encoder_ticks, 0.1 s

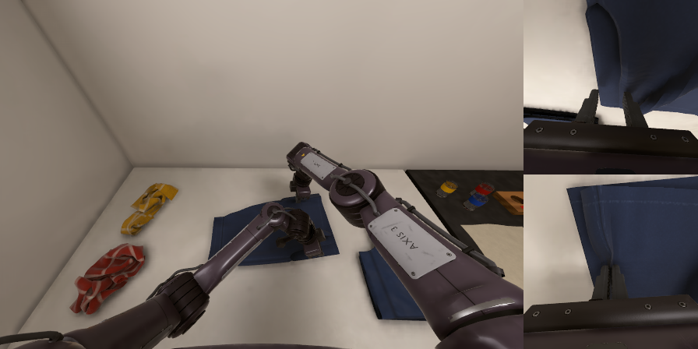R joints 76 -3 -130 17 -61 31 29, 637 -162 822, 0 0 -100, -100 -8 0, 4. L joints 26 -8 -45 69 -57 -52 19, 417 -205 835, 4 -50 -87, 100 8 0, 36. Torso joints 790. Base. Head 0 46. Camera 135 -1 1503, 70 0 -72, 0 -100 0
2910,2012,564,2243,1355,2401,2382,4,2347,1957,1537,2833,1396,1452,2268,36,790,0,0,2048,2049,2569

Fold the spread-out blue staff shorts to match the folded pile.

2903,2008,553,2235,1366,2410,2388,4,2365,1950,1545,2806,1395,1461,2259,36,790,0,0,2048,2049,2570
